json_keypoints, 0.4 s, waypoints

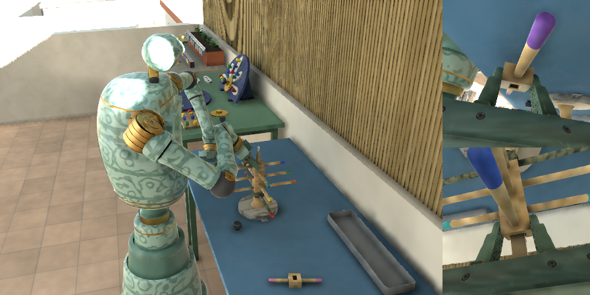R 428 76 219, 62 17 -77, -28 96 -2, 39. L 221 291 42, 1 -64 -77, 100 2 0, 39. Base. Camera 376 -1483 1058, -5 90 -44, 100 4 -3
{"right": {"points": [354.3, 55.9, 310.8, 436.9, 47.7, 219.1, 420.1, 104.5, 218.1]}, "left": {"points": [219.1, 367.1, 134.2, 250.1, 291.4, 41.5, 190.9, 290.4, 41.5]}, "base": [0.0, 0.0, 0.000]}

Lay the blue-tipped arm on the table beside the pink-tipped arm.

{"right": {"points": [353.7, 57.6, 326.4, 434.8, 54.2, 234.6, 420.7, 101.6, 233.8]}, "left": {"points": [219.4, 367.1, 129.0, 245.5, 291.2, 36.4, 196.2, 290.4, 36.3]}, "base": [0.0, 0.1, 0.000]}
